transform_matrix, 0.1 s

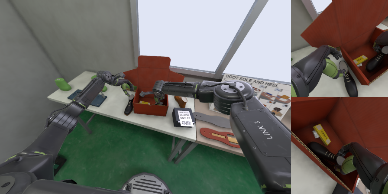R 584 -18 65, -15 -24 -96, 96 20 -20, 27, tips 15 24 124, 24 67 125, 6 66 125, -10 43 56, -22 42 51. L 622 200 127, -11 -40 -91, -99 16 5, 46, tips 15 -16 124, 24 -77 125, 6 -77 126, -10 -40 66, -22 -39 60. Base. Camera 105 13 608, 70 10 -70, 14 -99 0
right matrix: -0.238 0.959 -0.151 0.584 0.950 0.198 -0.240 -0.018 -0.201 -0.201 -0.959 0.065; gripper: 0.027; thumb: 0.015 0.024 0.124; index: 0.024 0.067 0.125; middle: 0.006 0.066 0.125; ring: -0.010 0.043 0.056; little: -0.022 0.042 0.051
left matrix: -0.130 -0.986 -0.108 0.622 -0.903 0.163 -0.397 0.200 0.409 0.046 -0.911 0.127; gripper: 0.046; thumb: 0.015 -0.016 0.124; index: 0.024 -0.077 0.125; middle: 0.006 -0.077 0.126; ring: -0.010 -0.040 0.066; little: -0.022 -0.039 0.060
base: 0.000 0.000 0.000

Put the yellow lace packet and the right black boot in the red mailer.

right matrix: -0.238 0.959 -0.152 0.584 0.950 0.198 -0.241 -0.018 -0.201 -0.202 -0.959 0.064; gripper: 0.012; thumb: 0.017 0.040 0.120; index: 0.023 0.059 0.123; middle: 0.006 0.058 0.122
left matrix: -0.130 -0.986 -0.108 0.622 -0.903 0.163 -0.398 0.200 0.410 0.046 -0.911 0.127; index: 0.024 -0.078 0.125; little: -0.021 -0.039 0.060
